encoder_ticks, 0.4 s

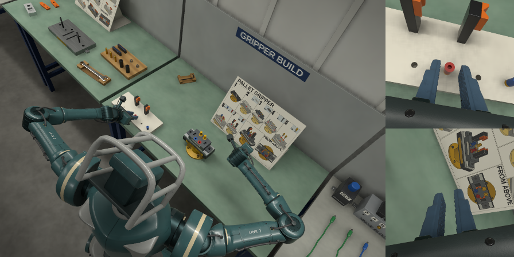R joints 94 59 -96 117 53 -68 1, 542 -244 175, 66 -2 -75, 68 -41 61, 14. L joints 94 72 -121 104 -128 21 41, 539 344 52, 69 -22 -69, -31 -95 0, 26. Torso joints 462. Base. Camera -185 -212 1253, 55 17 -82, 44 -89 11
3118,2714,958,3375,2651,1273,2058,14,3113,2870,673,3233,593,2287,2509,26,462,0,0,2048

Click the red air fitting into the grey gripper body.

3118,2714,958,3375,2651,1273,2058,14,3086,2842,685,3204,574,2276,2534,26,462,0,0,2048
